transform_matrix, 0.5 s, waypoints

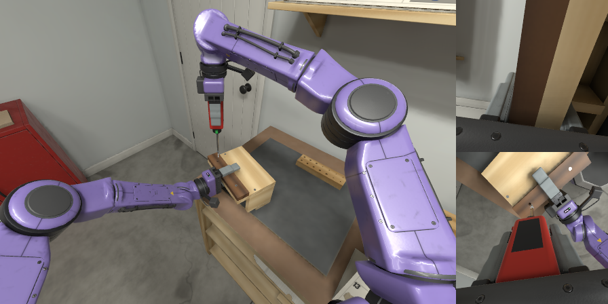R 595 -114 362, 0 0 -100, -96 27 0, 46. L 549 -166 145, 26 -96 0, 0 0 -100, 40. Base. Head -15 43. Camera 131 -21 656, 70 -20 -68, -27 -96 0
right matrix: -0.271 -0.963 -0.005 0.595 -0.963 0.271 0.001 -0.114 0.000 0.005 -1.000 0.362; gripper: 0.046
left matrix: -0.965 0.000 0.263 0.549 -0.263 -0.002 -0.965 -0.166 0.000 -1.000 0.002 0.145; gripper: 0.040
base: 0.000 0.000 0.000
head: -0.270 0.750

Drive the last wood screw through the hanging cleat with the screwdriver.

right matrix: -0.264 -0.964 0.003 0.601 -0.964 0.264 0.005 -0.112 -0.006 -0.002 -1.000 0.352; gripper: 0.036
left matrix: -0.965 0.001 0.263 0.549 -0.263 0.000 -0.965 -0.166 -0.001 -1.000 0.000 0.145; gripper: 0.000
